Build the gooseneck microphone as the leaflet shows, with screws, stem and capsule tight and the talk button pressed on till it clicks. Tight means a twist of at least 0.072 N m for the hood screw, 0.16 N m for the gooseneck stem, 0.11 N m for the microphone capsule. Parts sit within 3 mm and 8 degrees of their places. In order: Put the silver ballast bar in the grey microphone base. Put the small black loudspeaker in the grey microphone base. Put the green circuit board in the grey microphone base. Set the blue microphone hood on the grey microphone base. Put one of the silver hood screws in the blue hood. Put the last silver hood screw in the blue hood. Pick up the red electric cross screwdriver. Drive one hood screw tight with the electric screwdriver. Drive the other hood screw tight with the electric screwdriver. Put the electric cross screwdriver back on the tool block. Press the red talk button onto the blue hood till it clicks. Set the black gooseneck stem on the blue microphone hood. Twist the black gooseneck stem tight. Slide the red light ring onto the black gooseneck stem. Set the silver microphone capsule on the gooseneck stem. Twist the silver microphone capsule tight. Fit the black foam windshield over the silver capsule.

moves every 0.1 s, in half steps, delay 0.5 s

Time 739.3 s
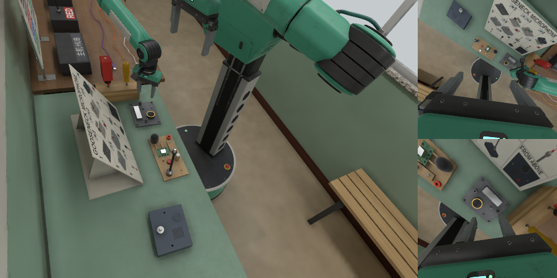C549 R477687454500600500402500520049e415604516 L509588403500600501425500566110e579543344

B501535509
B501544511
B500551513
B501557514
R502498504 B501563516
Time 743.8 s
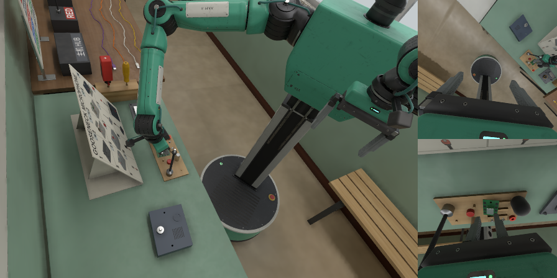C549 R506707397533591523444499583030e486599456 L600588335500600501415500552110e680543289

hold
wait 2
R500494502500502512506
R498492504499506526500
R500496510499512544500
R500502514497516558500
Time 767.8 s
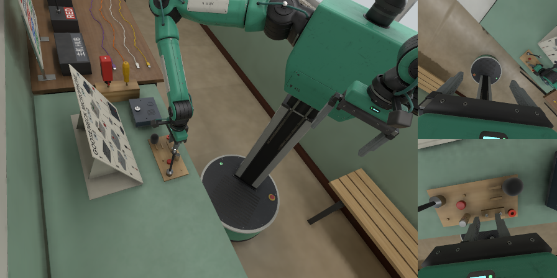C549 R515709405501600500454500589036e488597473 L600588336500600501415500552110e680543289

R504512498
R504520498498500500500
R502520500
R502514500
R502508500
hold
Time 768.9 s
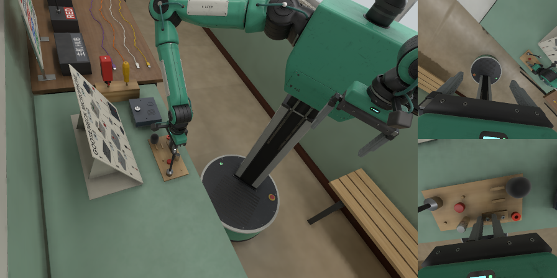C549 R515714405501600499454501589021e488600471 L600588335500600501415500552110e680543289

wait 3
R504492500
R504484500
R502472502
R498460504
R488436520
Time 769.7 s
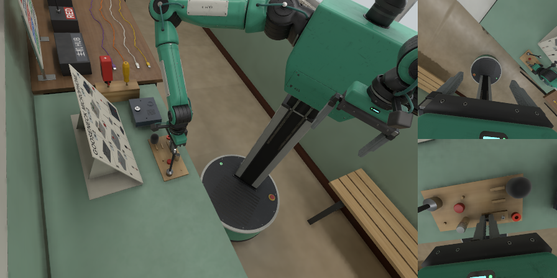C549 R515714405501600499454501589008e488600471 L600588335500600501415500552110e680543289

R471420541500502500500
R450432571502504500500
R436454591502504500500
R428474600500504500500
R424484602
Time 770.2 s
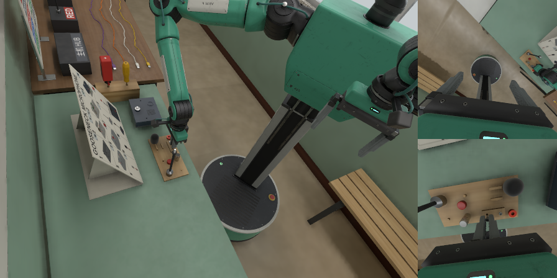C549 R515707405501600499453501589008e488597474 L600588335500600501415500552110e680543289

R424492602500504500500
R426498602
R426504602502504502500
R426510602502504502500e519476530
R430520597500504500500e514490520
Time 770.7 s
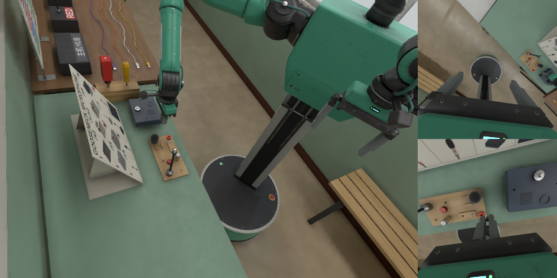C549 R499694426500600500456501590008e493580494 L600588336500600501415500552110e680543289

R436530585
R459536557500502502500
R481532528
R496518508
R500504502
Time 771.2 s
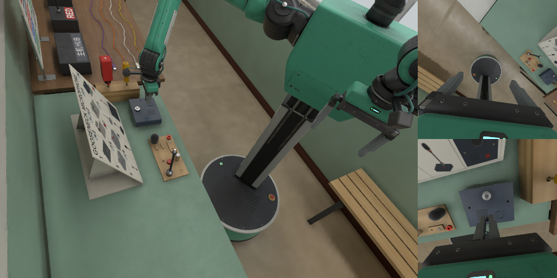C549 R478695454500600500460500591008e500568507 L600588335500600501415500552110e680544289

hold
hold
hold
hold
hold
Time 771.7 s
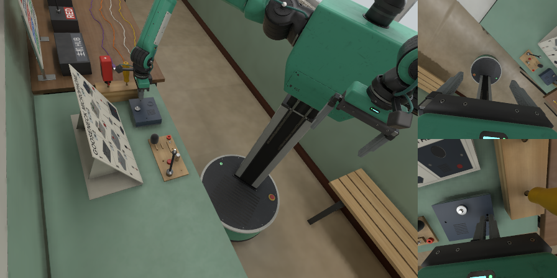C549 R470703464500600500461500592008e499570506 L600588335500600501415500552110e680544289

R504500500
R504504500
R504508500
R504508500
R502508500
R502508502
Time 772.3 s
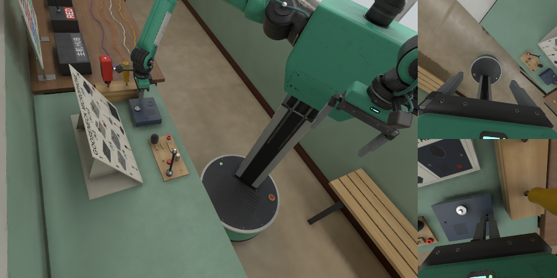C549 R470703464500600500461500592008e499570506 L600588335500600501415500552110e680544289

R504510502
R504510500
R502508500
R502498500
hold
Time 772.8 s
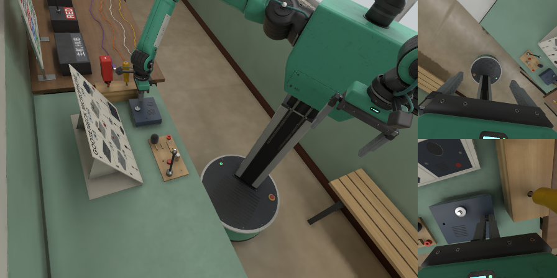C549 R470706464500600500461500592008e498571505 L600588335500600501415500552110e680544289

hold
hold
hold
hold
R502496500
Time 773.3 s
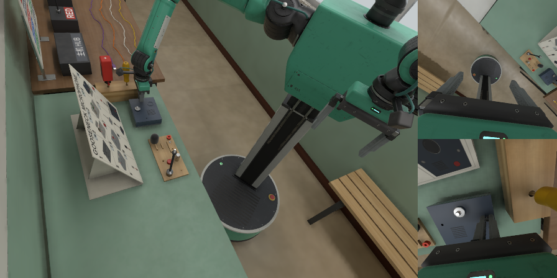C549 R470707464500600500461500592008e498572504 L600588335500600501415500552110e680544289

R502490500500500498500
R502486500
R504488500
R504492500
R502496500
R502504502
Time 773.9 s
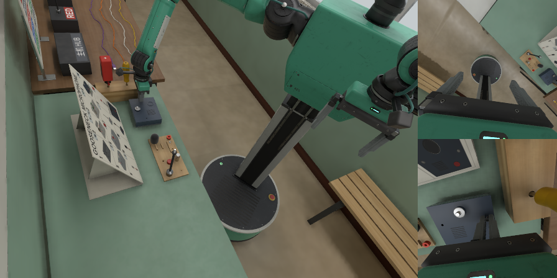C549 R470707464500600500461500592008e498572504 L600588335500600501415500552110e680544289

R502508502
R502510500
R502510500
R502508500
R502498500
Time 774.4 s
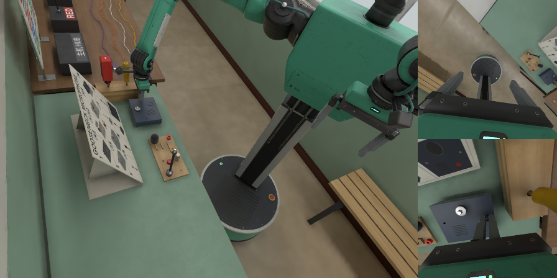C549 R470705464501600500461500592008e498571504 L600588335500600501415500552110e680544289

hold
hold
hold
hold
hold
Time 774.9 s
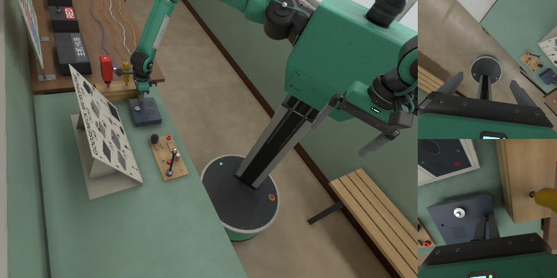C549 R470707464500600500461500592008e497572504 L601588335500600501415500552110e680544289

R504496502
R504492502
R502488502
R502486500498500502500
hold
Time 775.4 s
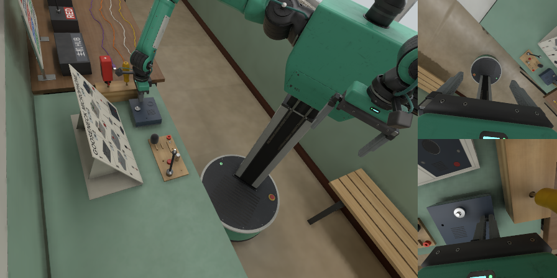C549 R470707464501600500461500592008e497572504 L600588335500600501415500552110e680544289

hold
R502504500
R502508500
R502510500
R502508500
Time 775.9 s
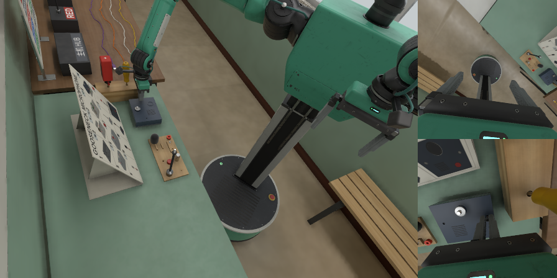C549 R470705464500600499461501592008e498571505 L600588335500600501415500552110e680544289

R502508500
hold
R502498500
R504498500
hold
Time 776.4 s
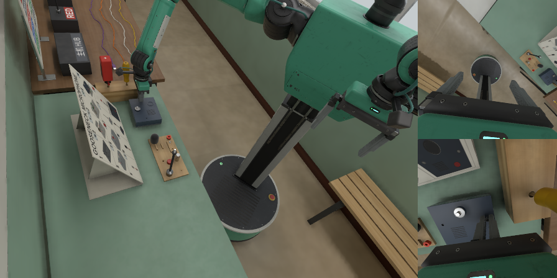C549 R470707464500600499461501592008e497572504 L600588335500600501415500552110e680544289

hold
hold
hold
R504498500500500500513
hold
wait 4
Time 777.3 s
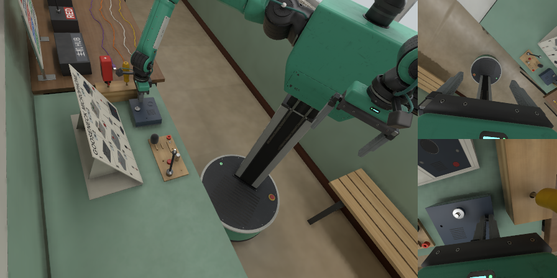C549 R470708464500600499461501592008e497573503 L600588335500600501415500552110e680544289

R502480500
R506464496
R523450476
R541444453
R557456431
R568474419
R572488412502500498500
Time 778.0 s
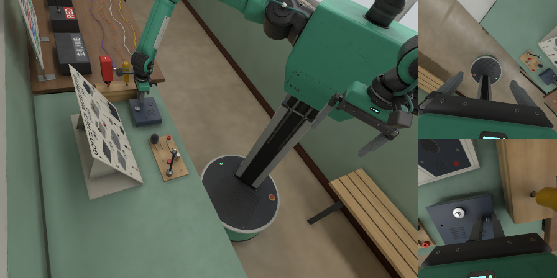C549 R470705464500600499461500592021e498570505 L600588335500600501415500552110e680544289

R572494412
R574498412
R574502414
R574510414
R570520415
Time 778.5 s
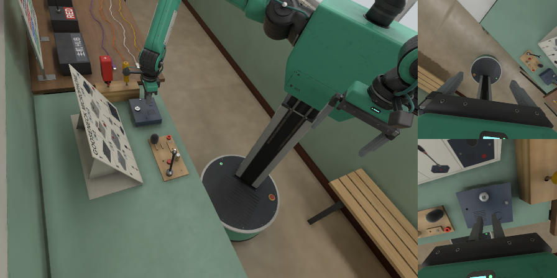C549 R481695450500600499461501592021e499569506 L601588335500600501415500552110e680544289

R564536423e474560427
R553550437e478558424
R533546461
R516536484
R508518496
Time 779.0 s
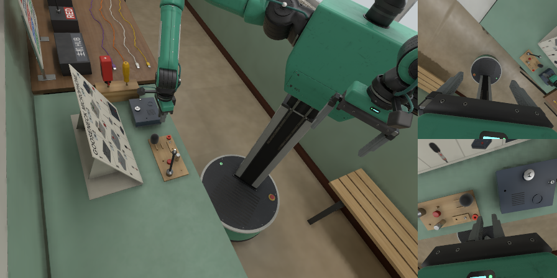C549 R502697424501600500461500592021e492583492 L600588335500600501415500552110e680544289

R504506500
R502498502
hold
hold
hold
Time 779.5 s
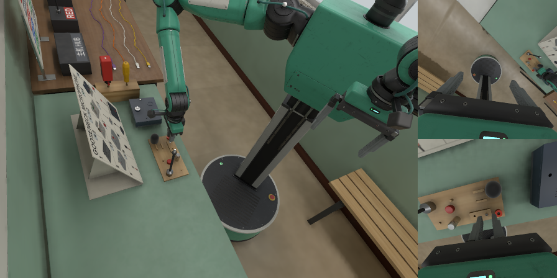C549 R511707413501600500461500592021e489592480 L600588335500600501415500552110e680543289

hold
R502506500
R502514500
R504518500
R504520500
R502516500
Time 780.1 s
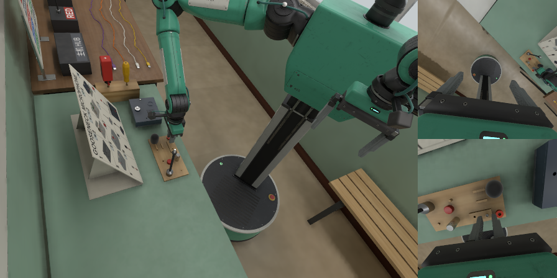C549 R511708413501600500461500592021e489593479 L600588335500600501415500552110e680544289

R502508500
hold
hold
R502498502
hold
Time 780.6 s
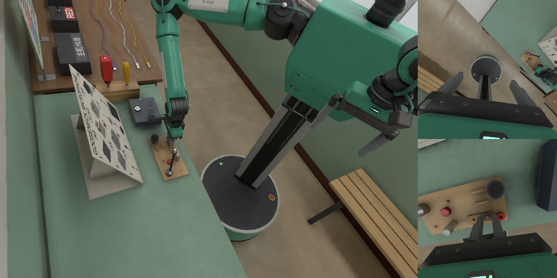C549 R512713412501600500461500592021e489595478 L600588335500600501415500552110e680544289

hold
R502498500
R502498500500500500479
hold
hold
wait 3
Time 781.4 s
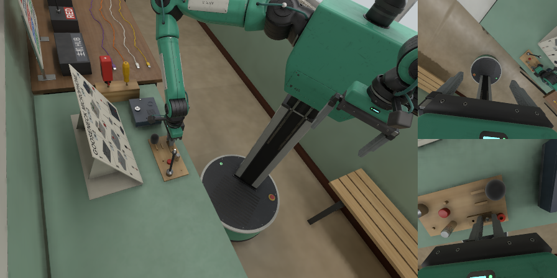C549 R512714413501600500461500592021e489596477 L600588335500600501415500552110e680544289

R502492500
R502486500
R502476502
R502466502
R494448508500498502500
R482434520500496500500
R457440541500494500500
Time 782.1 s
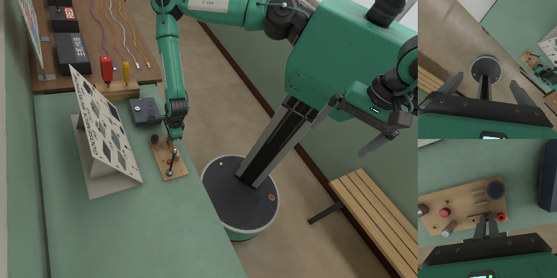C549 R512713412501600500461500592008e489596477 L600588335500600501415500552110e680544289

R435458559500492500500
R420478570500492500500
R418494572500492500500
R423508568500494500500
R431518561500494502500
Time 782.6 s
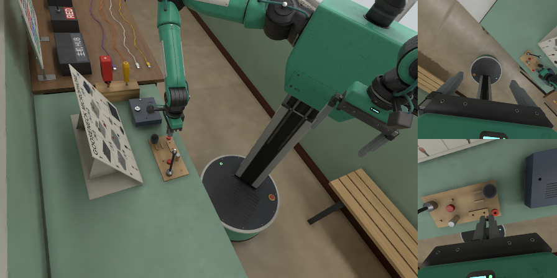C549 R508701415501600500459500591008e489589484 L600588335500600501415500552110e680544289

R453524541500494502500
R475526523
R492516508
hold
hold
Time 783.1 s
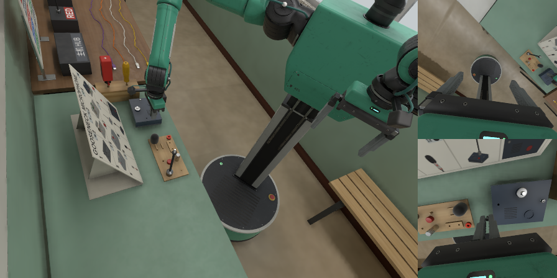C549 R485699435500600500452500588008e494577498 L600588335500600501415500552110e680544289

hold
hold
hold
hold
R504500500
R504502500
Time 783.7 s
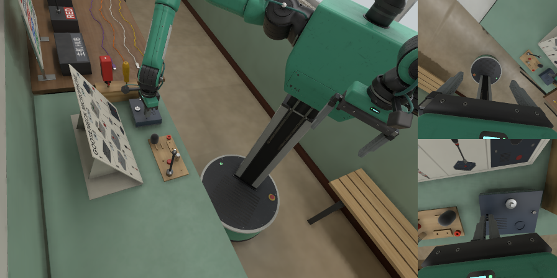C549 R482703438500600500451500587008e494578497 L600588335500600501415500552110e680544289

R502506500502500502500
R502508500
R502508500
R502508502500500500500
R502510502
R502510502
R502508500
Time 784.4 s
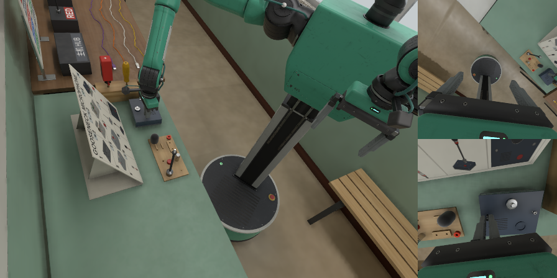C549 R482705437499600501451499587008e494579496 L600588335500600501415500552110e680544289

R504504500
R502498500
hold
hold
hold
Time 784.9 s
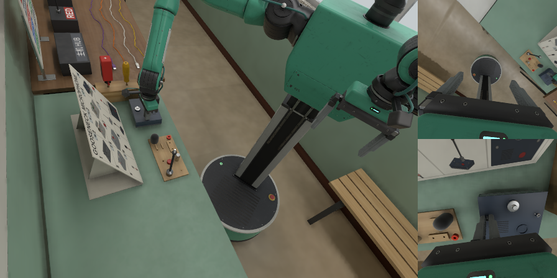C549 R482707438500600501451499587008e493580495 L600588335500600501415500552110e680544289

hold
hold
R504498500500500500540
R504498500500500500540
R504498500500500500540
R502496500500500500529
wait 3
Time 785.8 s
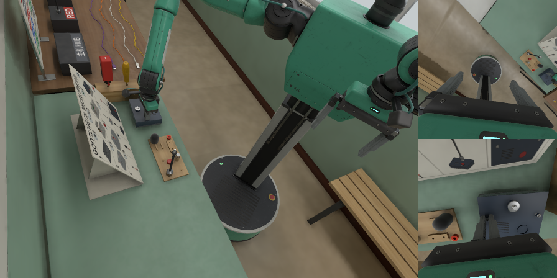C549 R482708438500600501451499587020e493581495 L600588335500600501415500552110e680544289

hold
R502482500
R502460502
R500428504
R494402510500502500500
R480388516
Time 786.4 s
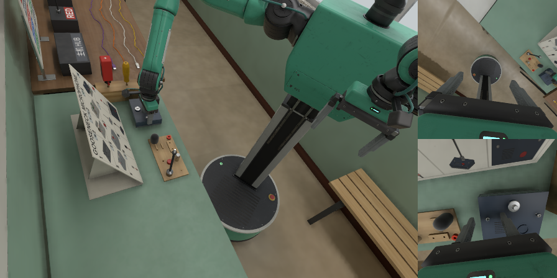C549 R482707438500600501451499587060e493581495 L600588335500600501415500552110e680544289

R469386523500502500500
R455392533
R443402539500502498500
R433412547498504498500e533472537
R427420550e527482529
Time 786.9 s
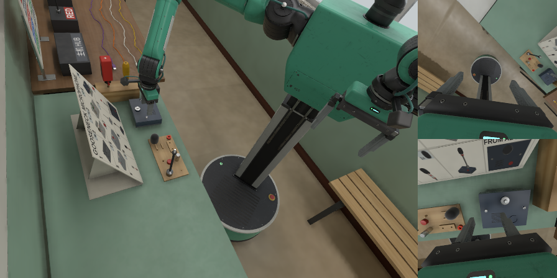C549 R480690439500600501451499587060e496573502 L600588335500600501415500552110e680544289

R419432556500502500500e518492518
R415440558500502500500e510498510
R413448560e502500502
R411458562500502502500e494510496
R413482560500504500500
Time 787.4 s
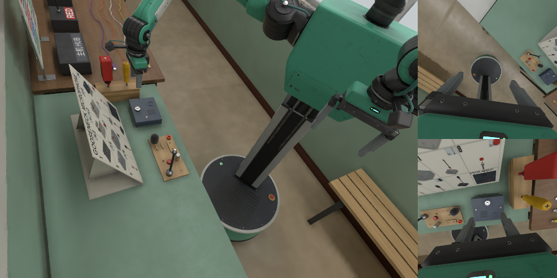C549 R465664448500600500454500589060e506560514 L600588335500600501415500552110e680544289

R421506552
R451526535
R480532516
R498520504
hold
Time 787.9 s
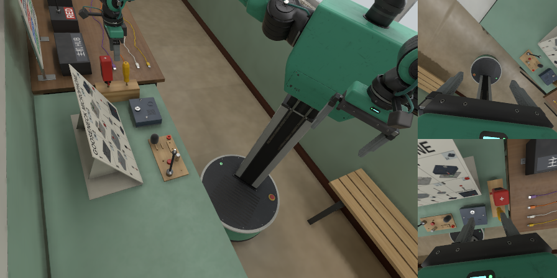C549 R441651464500600500455500589060e509560517 L600588335500600501415500552110e680544289

hold
hold
hold
hold
hold
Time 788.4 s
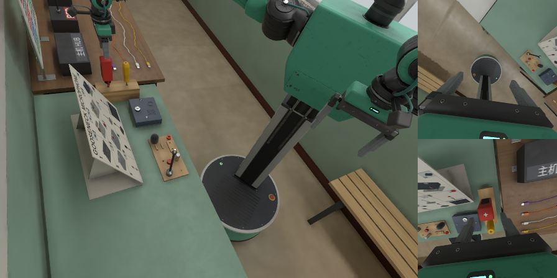C549 R431657471501600500456500590060e505563513 L600588335500600501415500552110e680544289

R502506498500498502500
R502520496502496502500
R504540496502494500500
R502556498
R502566500500498500500
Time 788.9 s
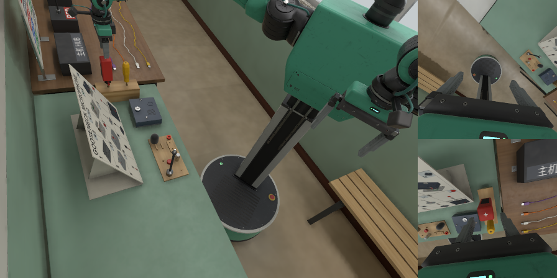C549 R431657471500600500456500590060e505563513 L600588335500600501415500552110e680544289

R502566500
R504558500
R504544500
R502526502
R502512500
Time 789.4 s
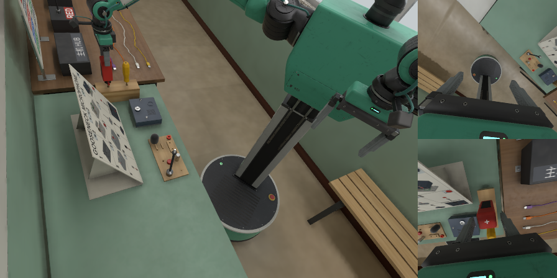C549 R431669470500600501453499588060e501566509 L600588335500600501415500552110e680544289

R504504502
hold
hold
hold
R502498500500500500460
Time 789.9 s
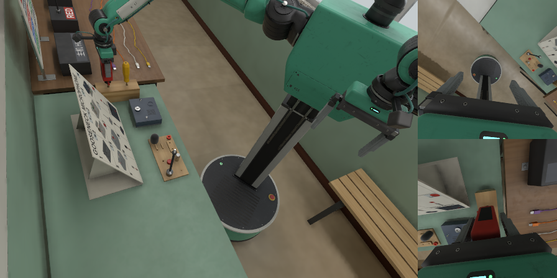C549 R431680470500600501453499588060e498570504 L600588335500600501415500552110e680544289

R502498500500500500460
R502496500500500500460
R502496500500500500490
R504496500500500500490
R504496500500500500490
hold
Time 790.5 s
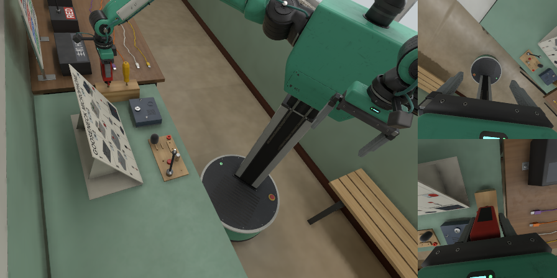C549 R431681470500600501453499588042e498570504 L600588335500600501415500552110e680544289

hold
hold
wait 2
R502488502
R502476502
R504458500
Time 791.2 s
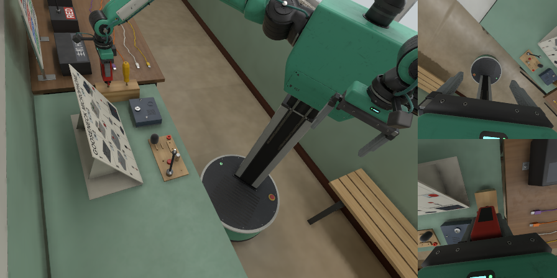C549 R431681470500600501453499588042e498570504 L600588335500600501415500552110e680544289

R504444500
R504434500
R502432500
R502434500e514492518
R506436498
R522432496
R544434495
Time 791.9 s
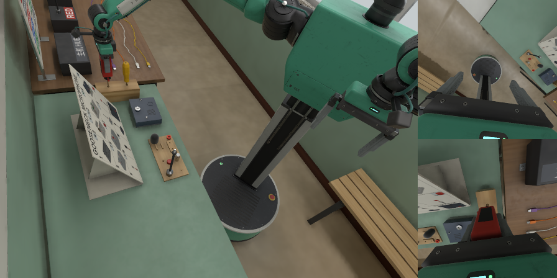C549 R431672470500600501453499588042e501566508 L600588335500600501415500552110e680544289

R578450490500502502500
R610474486
R624498485500502500500e545468537
R622518483e535478527
R600548484498504498500e514492510
